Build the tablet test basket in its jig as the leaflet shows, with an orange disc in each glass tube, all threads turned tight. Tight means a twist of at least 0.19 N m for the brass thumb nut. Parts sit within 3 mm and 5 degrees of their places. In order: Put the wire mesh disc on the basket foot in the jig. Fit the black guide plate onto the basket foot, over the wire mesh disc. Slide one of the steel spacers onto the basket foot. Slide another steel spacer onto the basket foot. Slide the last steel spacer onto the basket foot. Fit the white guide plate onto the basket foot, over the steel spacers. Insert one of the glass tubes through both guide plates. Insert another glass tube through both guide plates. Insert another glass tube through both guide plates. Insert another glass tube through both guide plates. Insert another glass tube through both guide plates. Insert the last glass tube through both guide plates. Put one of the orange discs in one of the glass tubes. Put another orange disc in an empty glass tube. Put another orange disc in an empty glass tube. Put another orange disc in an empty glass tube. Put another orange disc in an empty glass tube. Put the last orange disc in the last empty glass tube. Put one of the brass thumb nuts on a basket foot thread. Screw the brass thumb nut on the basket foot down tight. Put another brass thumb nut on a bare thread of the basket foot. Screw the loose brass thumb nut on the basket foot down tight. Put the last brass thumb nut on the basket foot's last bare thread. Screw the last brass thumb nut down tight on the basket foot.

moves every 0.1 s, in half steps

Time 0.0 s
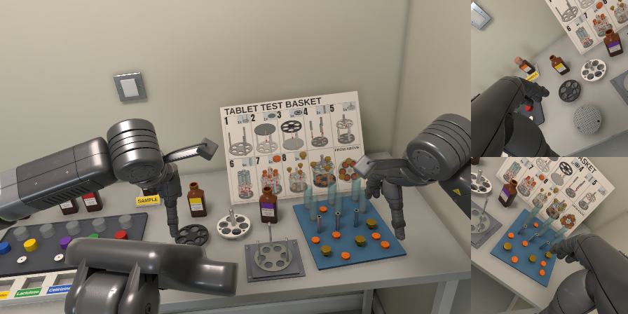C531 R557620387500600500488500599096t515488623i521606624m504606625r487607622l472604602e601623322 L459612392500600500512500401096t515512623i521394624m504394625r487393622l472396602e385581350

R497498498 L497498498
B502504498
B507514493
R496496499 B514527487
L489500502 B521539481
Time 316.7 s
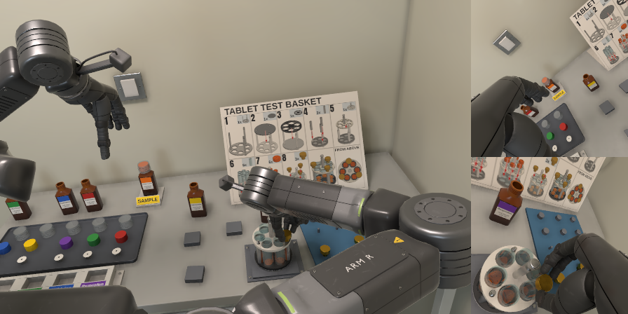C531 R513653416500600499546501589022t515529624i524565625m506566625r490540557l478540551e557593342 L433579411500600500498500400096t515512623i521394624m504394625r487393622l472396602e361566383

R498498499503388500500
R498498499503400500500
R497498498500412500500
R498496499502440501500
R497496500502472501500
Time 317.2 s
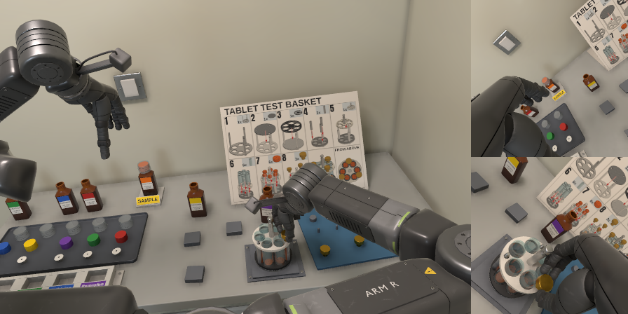C531 R513653416501600500475500597021t515529624i524565625m506566625r490540557l478540551e562595328 L433579411500600500498500400096t515512623i521394624m504394625r487393622l472396602e361567383

hold
hold
R498498499499502502500t501500500i500499500m500499500r500500507l501499506
R498498499499510502500t501503499r500500509l501499508
R498498499500538500500t501512497i499495499m500495499r500500506l501500506
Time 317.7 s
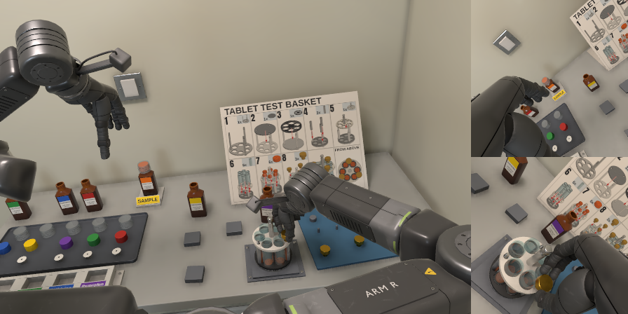C531 R513653416500600500480500598020t515529624i524564625m506565625r490540564l479539557e562595327 L433579411500600500498500400096t515512623i521394624m504394625r487393622l472396602e361567383

R497498498501566498500t502522493i499490497m500491497r500501500l500501500
R498496499501586498500r500500497l501500497e487492542
R497496500500602500500t503520493m500492496l501500498
R497496500500614500500t503521493i498489497m500490496r500500497l501501498
R497496500500618500500t503520493m500491496l500500498e452492598
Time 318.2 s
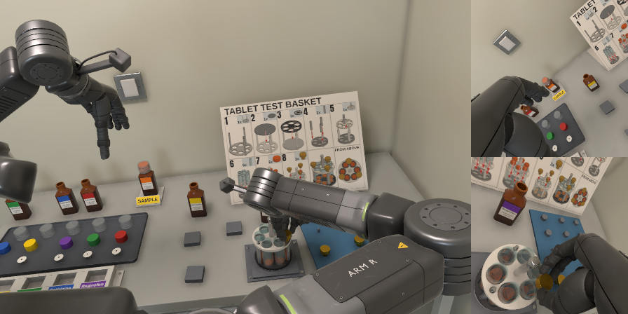C531 R513654415499600500560500580016t514532624i524563625m506563624r490540561l479540555e558594340 L433579411500600500498500400096t515512623i521394624m504394625r487393622l472396602e361567383

R499496502501620498500t503518494i498491497m499492497r500500497l500500498
R500496500498618499500t504516495i498493498m499494498r500501497l500500498e439498592
R498496499498600499500t504514496i498494498l500501498e447490570
R498496496498558499500t504512497m500495498r500501498
Rt503511497i499494498r500501498l500501499
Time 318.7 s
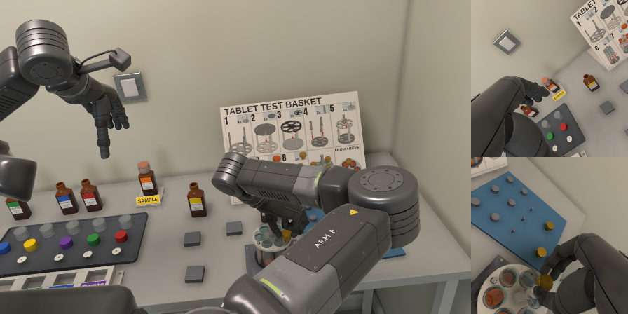C531 R513653416500600500599500516017t515531624i524563625m506563625r490541557l479541552e545593359 L432579411500600500498500400096t515512623i521394624m504394625r487393622l472396602e361567383

R500496497500504500500t503510497i499495498m500496498l500501499
R500496497m500497499r499501499
Rr499501499
Rt502510498i499495499
R498496499498498499500t501504499i500498499m500499499
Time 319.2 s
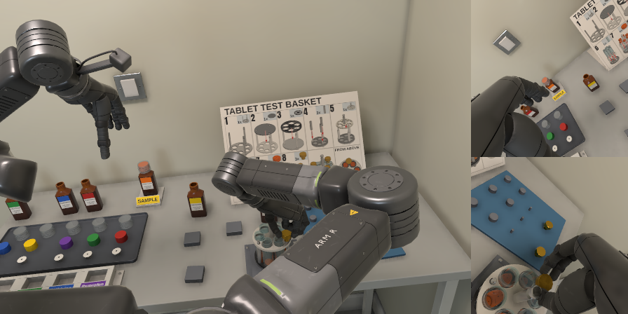C531 R513653416500600500599500515018t515531624i524563625m506563625r490542556l478542551e545593360 L433579411500600500498500400096t515512623i521394624m504394625r487393622l472396602e361567383

R498498499500494500500t500499500i500501500m500500499r501499500
R498498499500460500500t500499500m500501500
R500498497500416500500t500499500i500502500m500502500
R500498497500390500500e560496417
R500496497500384500500i500501500
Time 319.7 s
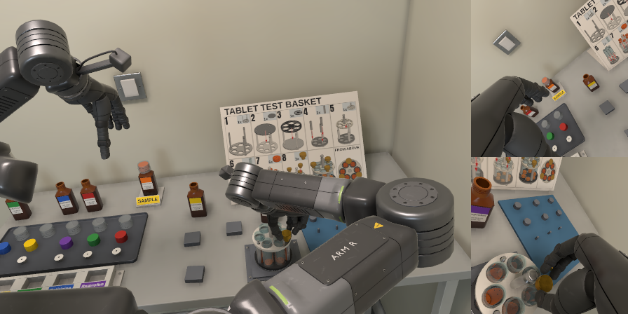C531 R513654416500600499574501568022t515528624i524565625m506565624r491541556l478542551e552592350 L433579411500600500498500400096t515512623i521394624m504394625r487393622l472396602e361567383

R498496496500384500500m500499500
R497496498502382501500m500499500e544506404
R497498498502394501500
R497496500502402501500
R497498500502418501500
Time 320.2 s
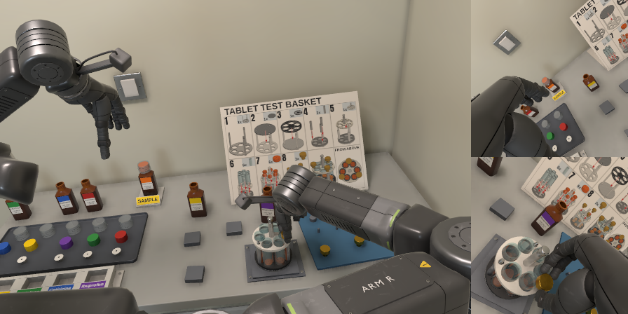C531 R513654416501600499489501599022t515528624i524565625m506565624r491541556l478542551e561594330 L433579411500600500498500400096t515512623i521394624m504394625r487393622l472396602e361567383

R497496500503450502500
R498496499502482501500
hold
hold
Ri500501500m501501501r500500502l500499502
R498498499500502500500t500501500r499499510l501498508
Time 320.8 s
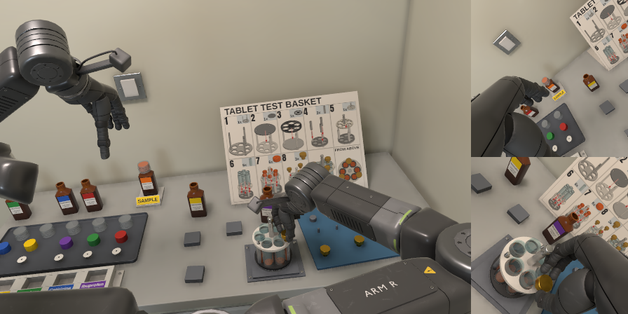C531 R513653416500600500475500597022t515528624i524566625m506565625r491541557l478541552e562595327 L433579411500600500498500400096t515512623i521394624m504394625r487393622l472396602e361567383

R498498499500510500500t500509497i499497499m500497499r499499508l501498507
R497498498500536500500t501520494i499491498m499492497r499500504l501499503
R497498498500566500500t503530488i498486496m499487494r500500497l500500498
R497496500501588498500t504530488i498486496m499487495r500500497
R497496500501604498500t504528489r500500497l501501498
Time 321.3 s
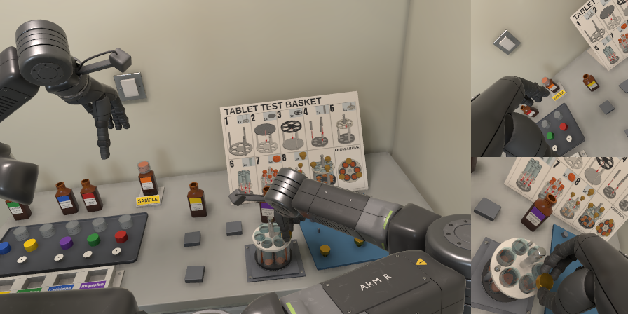C531 R513654415500600500523500597016t514533623i524563625m505563624r490540561l479539556e561595332 L433579411500600500498500400096t515512623i521394624m504394625r487393622l472396602e361567383

R497496500501614498500t504525490i498488496m500488495r500501497l501501498
R499496502500618500500t504522492i498489497m501490496l501501498e453490597
R499496502500618500500t503518494i499492498m501492497r500501497l500500498
R497496500500618497500t503514495i499493498m500494497r500501497l500500498
R497496498500602497500t503511496i499495498m500495498e443492575
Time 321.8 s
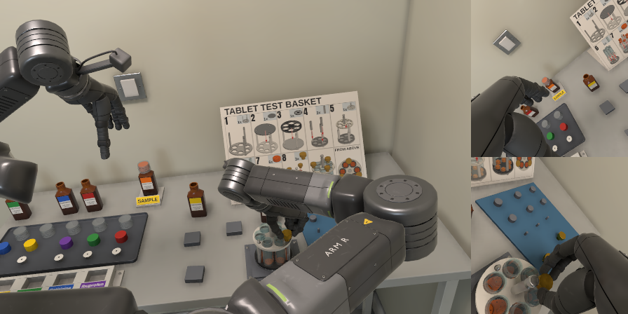C531 R513654416500600500595500531017t514532624i524564625m506564625r490542557l479540552e549594354 L433579411500600500498500400096t515512623i521394624m504394625r487393622l472396602e361567383

R497496498500558497500t503509498i499496499m500496499r500501498l500501498
Ri499496499m500496499r500501499
R501496498500504500500t503515496i499493498m500494498
Rt503514496
Rm500493498
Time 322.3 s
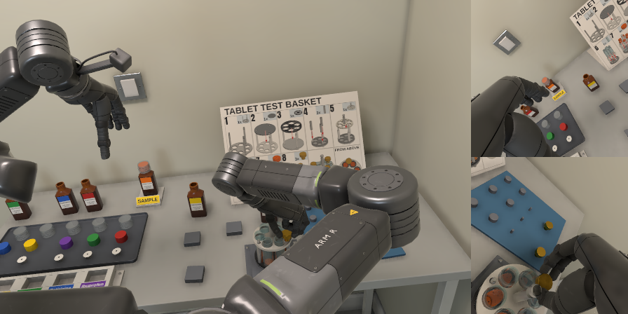C531 R513654416500600500599500515017t515531624i524564625m506563625r490542556l478541551e545593360 L433579411500600500498500400096t515512623i521394624m504394625r487393622l472396602e361567383

Rt502511497i499494498m500495498
Rt501505499i499498499m500498499
R497496498500494500500t500499500i500501500m500501500
R498498499500460500500t500499500i500502500
R498498499500416500500t500499500i500502500m500502500
R500498497500390500500t500499500e560498417
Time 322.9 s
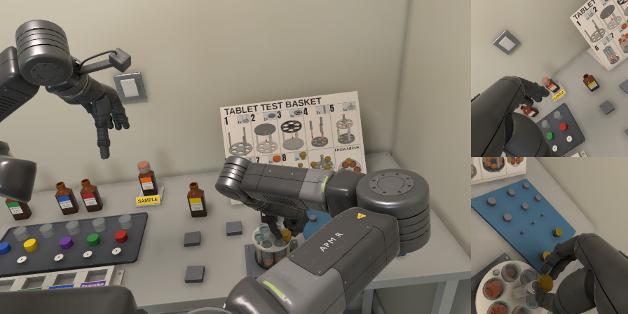C531 R513654416500600500591500542021t515529624i524565625m506565625r490542556l478541551e549593354 L432579411500600500498500400096t515512623i521394624m504394625r487393622l472396602e361567383

R501496496500382500500i500500501
R498498496500382500500i500499500
R497496498502382501500t500501499i500499500e544508404
R497496498503394500500
R498496499502406501500t500499500r500500501l500500501
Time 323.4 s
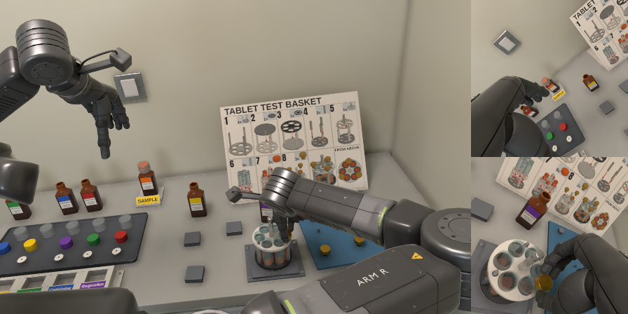C531 R513653416500600500513500599022t515529624i524565625m506566625r490542556l478541551e561594332 L433579411500600500498500400096t515512623i521394624m504394625r487393622l472396602e361567383

R498498499502418501500t500499500
R499498502502448501500
Ri500501500r500499502l500500501
Rr500498503l500500501
R497496498l500500501
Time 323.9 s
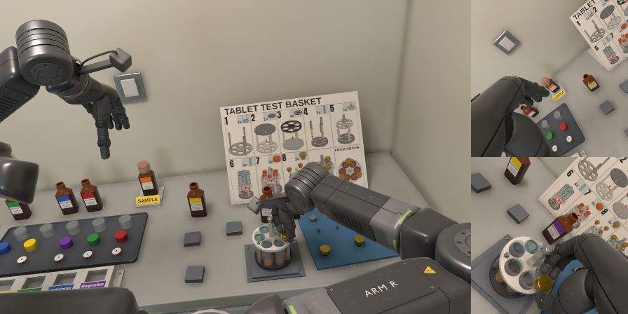C531 R513654416500600500475500597024t515527624i524566625m506566625r490541558l478541552e562595328 L433579411500600500498500400096t515512623i521394624m504394625r487393622l472396602e361567383

Rl500500502
Rt500501500i500499500r500500507l501498507
R500498497500502500500t501510498i499496499m500496499r500500505l501498506
R500498497500522500500t500501500i500499500m500498500r500500505l501498505
R497498498500552500500t500504499i500499499m500498499
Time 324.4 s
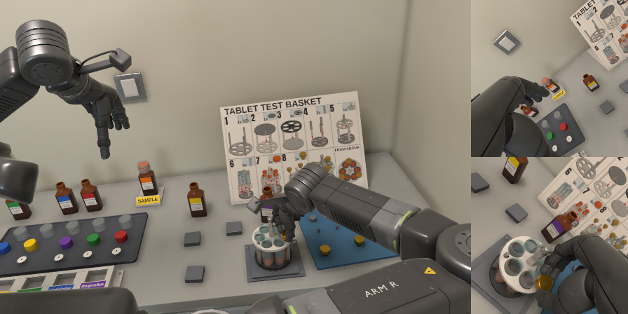C531 R513654416500600500480500598019t515530624i524564625m506564625r490540565l479539559e562595327 L433579411500600500498500400096t515512623i521394624m504394625r487393622l472396602e361567383

R496498499500578500500t502516495i499492498m499493497r500500498l500500498
R497498500500594500500t504529489i498486496m499487494l501500497
R497496500500608500500t505531486i498485495m499485493r500500497
R497496500501616498500t505530487i498485495m500486494r500500497l501501497e457488594
R497496500501618498500t504527489i498486495m500487495
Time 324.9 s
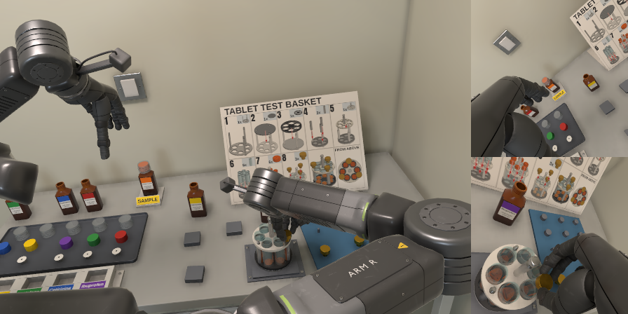C531 R513654415499600500560500580016t514532623i524563625m506563624r490540563l479539556e556594343 L433579411500600500498500400096t515512623i521394624m504394625r487393622l472396602e361567383

R499496502498616499500t504524491i497487496m500488496r500500497l500500498
R498498499498614499500t504521493i497489497m499490496r500500497l500500498e437496588
R497496498498580499500t504517495i498492498m500492497l500500498
R497496498498538499500t503513496i499493498m500494497r500501497l500501498
Rt503510497i499495498m500495498l500501498
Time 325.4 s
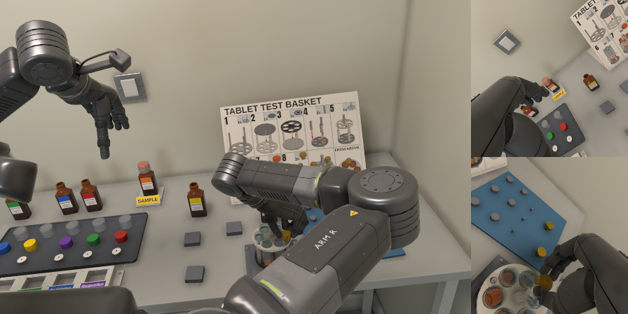C531 R512653416500600500599500516017t514531624i524563625m506563625r491540558l479540553e545593359 L432579411500600500498500400096t515512623i521394624m504394625r487393622l472396602e361567383

Rt503508498i499496499m500496499
Rt503505499i499498499m500498499r499501499l500501499
Rt501504499m500499499
R498498499500498500500t500501500i500499500m500500499r500500501l500500501
R500498497500480500500t499500500i500501500m500501500r501499501l500499501
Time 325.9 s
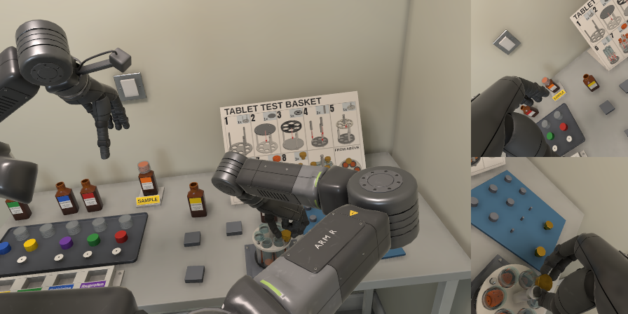C531 R513653416500600500599500516019t515530624i523564625m506563625r490541557l478541552e545593360 L433579411500600500498500400096t515512623i521394624m504394625r487393622l472396602e361567383

R500498497500438500500t500499500m500501500e531492461
R500498497500402500500i500501500m500502501
R500496497500384500500i500501500m500501500
R498498496500382500500e560504400
R497496498502380501500
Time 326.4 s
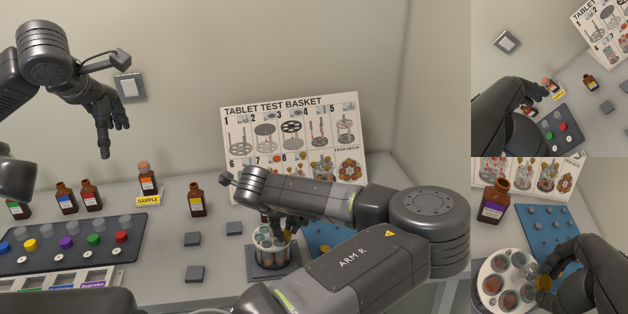C531 R513654416500600499559501581022t515528624i523565625m506565625r491541558l478540552e556593343 L433579411500600500498500400096t515512623i521394624m504394625r487393622l472396602e361567383

R497496498502386501500
R498496499503400500500
R498496499502410501500
R497496500502434501500
R499496502502466501500
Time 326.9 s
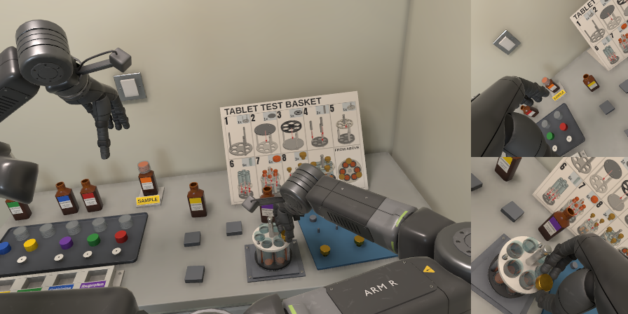C531 R513653416500600500479500598022t515528624i523566625m506565625r491541558l478540552e562595328 L433579411500600500498500400096t515512623i521394624m504394625r487393622l472396602e361567383

R498498499
Rt500500499
hold
Rt500502500i500498500m500498500r499500508l501499507
R498496499500502500500t500504500i500499500m500499500
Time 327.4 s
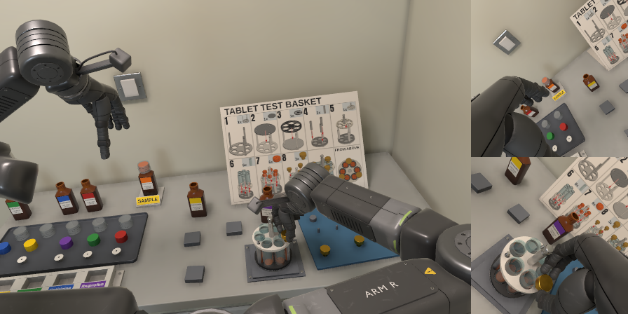C531 R513654416500600500475500597021t515529624i523565625m506565625r491540562l479539556e562595327 L433579411500600500498500400096t515512623i521394624m504394625r487393622l472396602e361567383

R498498499500510500500t502517496i499493498m500493498r499500505l500500504
R497498498500538500500t503530488i498486495m500487494r500501498l500501498
R497498498500566500500t504534485i498484494m499485493r500500497
R497498500500588500500t504528488i498486495m499488494r500500497
R497496500500602500500t504526490i498486496m499487495r500500497l500501498e477486567
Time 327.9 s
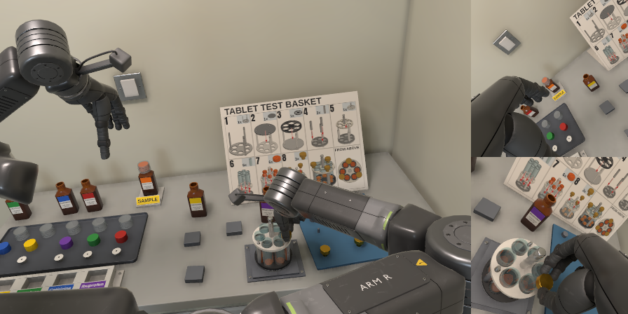C531 R513654415499600500523501597016t514533623i523563625m505563624r490541562l479540556e561595332 L433579411500600500498500400096t515512623i521394624m504394625r487393622l472396602e361567383

R497496500501614498500t504523491i498488496m500488495l500501498
R499496502501618498500t503520493i499489497m500490496r500500497l500501498
R500498500500616500500t503517494i499492497m500492497r500501497l500501498
R498498499498618499500t503513496i499493498m500494498l500501498e439498592
R498496499498600499500t503511497i499495499m500495499r500501498l500501498e445494574
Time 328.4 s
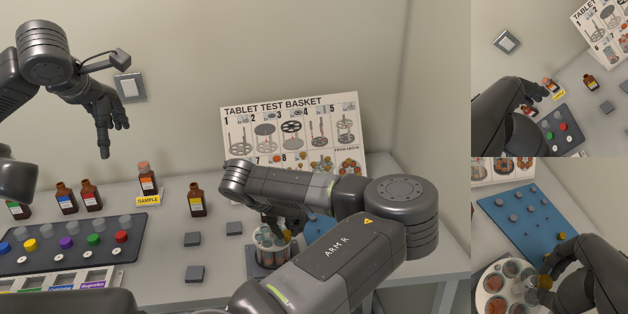C531 R513653416499600501595500532017t515532624i524564625m506563625r490542557l478542552e549593354 L433579411500600500498500400096t515512623i521394624m504394625r487393622l472396602e361567383

R497496498498560499500r500501498
R500496497498522499500t502511497l500500499
Rt502510497r499501499
Rm501496498
Rt502508498i499496499m500497499
R498498499500498500500t501504499i500499499m500499499
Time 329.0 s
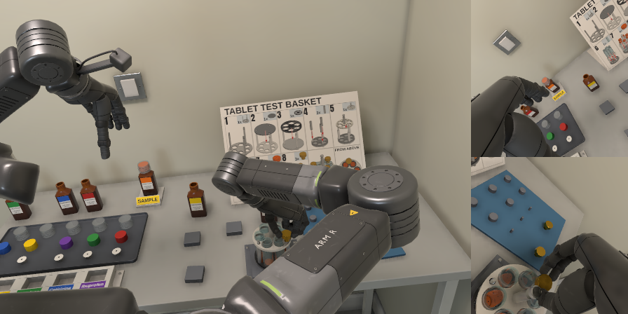C531 R513653416500600500599500515017t515531624i524563625m506563625r490543556l478542551e545593360 L433579411500600500498500400096t515512623i521394624m504394625r487393622l472396602e362567383

R498498499500494500500t499500500i500501500m499500500r501500500
R498498499500460500500t500499500m500501500e521490474
R498498499500418500500t500499500i500502500m500502500
R500498497500390500500t500499500m500502500
R499500494500382500500
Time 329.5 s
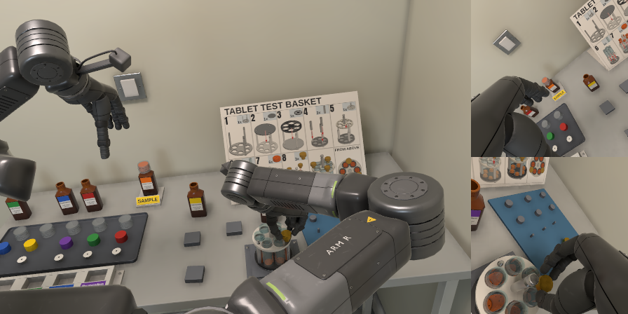C531 R513654416500600499580501560022t515528624i524565625m506565625r491542556l478542551e552592350 L433579411500600500498500400096t515512623i521394624m504394625r487393622l472396602e361567383

R498496496503382500500e555506399
R497496498503382500500
R496496499502394501500
R498496499502406501500m500501500r500499502l501499502
R498496499502418501500t500499500r500497503l500499502
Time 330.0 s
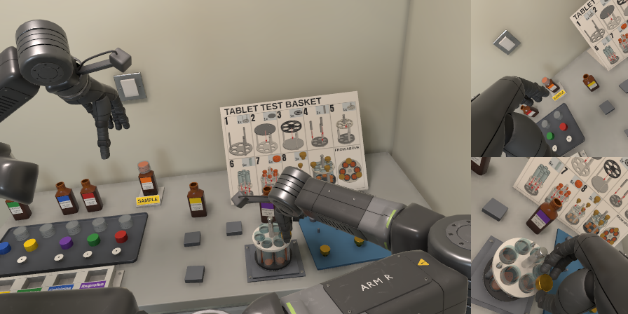C531 R513654415501600500497500600023t515528624i524566625m505565625r491542556l478542551e562594329 L433579411500600500498500400096t515512623i521394624m504394625r487393622l472396602e361567383

R498496499502450501500m501501500r499498506l501498505
R497496500502480501500i500501500l500499503
R498498499r500500503
Rr500500502l500500502
Rr500500502
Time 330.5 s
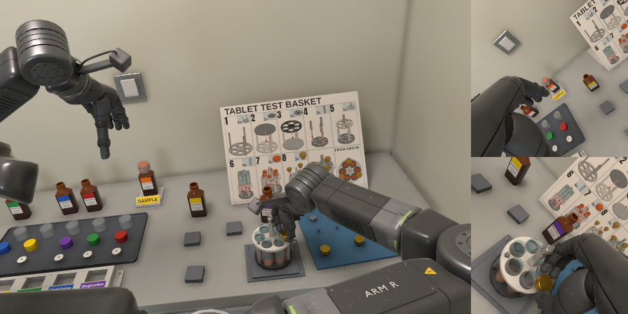C531 R513654416500600501474499597024t515527624i524567625m506566625r490540562l478540556e562595327 L433579411500600500498500400096t515512623i521394624m504394625r487393622l472396602e361567383

R498498499500502500500t500504500i500496500m500496500r500500504l501499504
R498498499500504500500
R497498498498522499500t500501500i500499500m500499500
R497498498498552499500t501508498i499499499m500498499r500500499l500500499
R497498498500578500500t502517495i498494498m500493497r500500497l500500497
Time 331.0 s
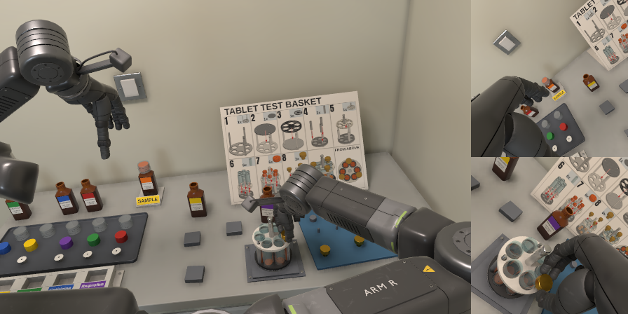C531 R513654415500600499491501600020t514530624i524565625m506564625r490540566l479539559e562595329 L433579411500600500498500400096t515512623i521394624m504394625r487393622l472396602e361567383

R496496499502596501500t503523492i498490497m499489495
R497496500500608500500i499489497m499489495r500500497l501500497e468488578
R497496500501616498500t503522492i499488496m499488495r500500497
R499496502501618498500t503521493i498489497m500489496l501501498
R497496500500616500500t503520493i498490497m500491496r500500497l500501498e438496596
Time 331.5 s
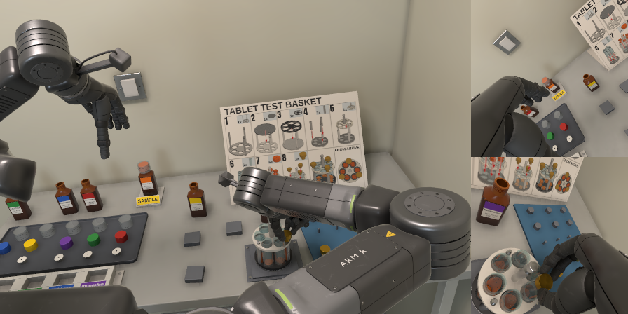C531 R513654416499600501575500566016t514532624i524563625m506562624r490540561l479539555e553593347 L432579411500600500498500400096t515512623i521394624m504394625r487393622l472396602e361567383

R498496499498616499500t504518494i498492498m500492497l500500498
R498496499498582499500t504516495i499493498m500493498r500501497l500500498
R498496499498538499500t504514496i499494498m500494498l500501498
R500496497t503512496r500501498l500501498
Rt503511497i499495499m500495498r499501498
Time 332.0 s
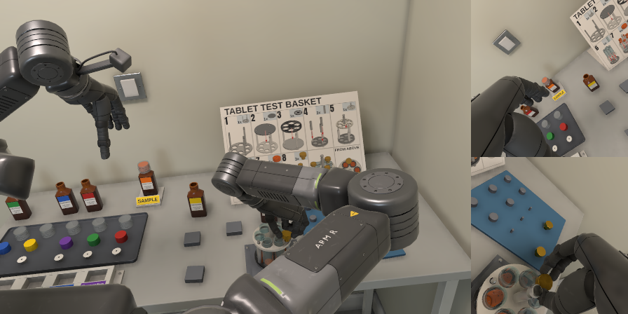C531 R513654416500600500599500515017t514531624i524563625m506563625r490541558l479541552e545594359 L433579411500600500498500400096t515512623i521394624m504394625r487393622l472396602e361566383

Rt502510497l500501499
Ri499496499m500496498r499501499
Rt501506498i499497499m500498499r500501500
R498496499500498500500t500501500i500499500m500499500r501500500l500499500
R498496499500480500500t500499500i500501500m500501500
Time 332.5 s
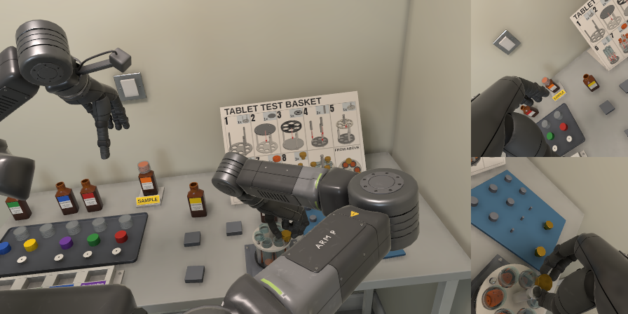C531 R513654416500600500599500517019t514529624i524564625m506563625r490542556l478541551e545594359 L433579411500600500498500400096t515512623i521394624m504394625r487393622l472396602e361566383

R498498499500438500500t500499500i500502500m500502500e535490458
R500498497500402500500t500499500i500502500
R500496497500384500500
R500494497502382501500
R498498496502382501500e551504399
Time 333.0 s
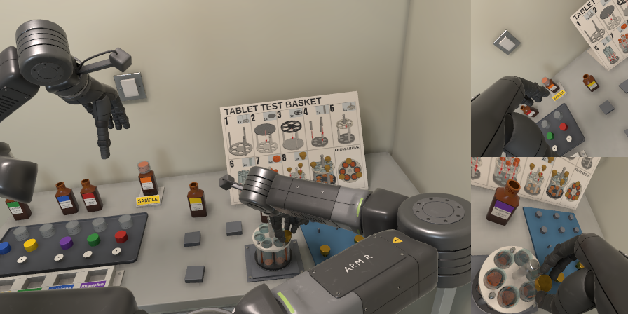C531 R513654416500600499550501587022t514528624i524566625m506565625r491541556l478541551e556594342 L433579411500600500498500400096t515512623i521394624m504394625r487393622l472396602e361567383

R497498498503388500500
R496496499503396500500m500501500r499499502l501500501
R498498499500408500500
R498496499500434500500l500500502
R497496500502468501500r500500501
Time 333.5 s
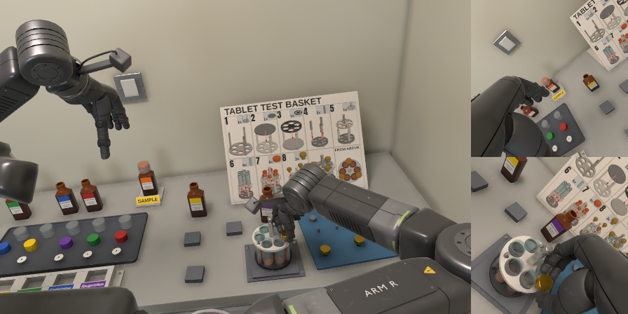C531 R513654416501600500476500597023t514528624i524566625m506566625r490540558l478541553e562595328 L433579411500600500498500400096t515512623i521394624m504394625r487393622l472396602e361567383

Rr500500502l500500503
R498498499t501500500l500500503
Rr500500502
Rt501503500i500497500m500498500r500500506l501499505
R498498499500502500500t501505499i499498500
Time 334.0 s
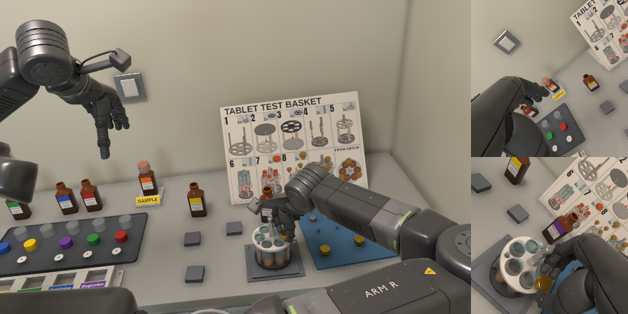C531 R513654416500600500475500597022t515528624i524565625m506565625r490540562l478540556e562595327 L433579411500600500498500400096t515512623i521394624m504394625r487393622l472396602e361567383

R498498499500512500500t501516496i499493498m500493498r500500502l501499501
R497498498500540500500t502525491i498489496m500490496r500500497l500500497
R497498498500568500500r500500497l501500497
R497496500500588500500t503522492i498489497m500490496r500500497l501501497
R497496500500604500500t503520493r500500497l501501498
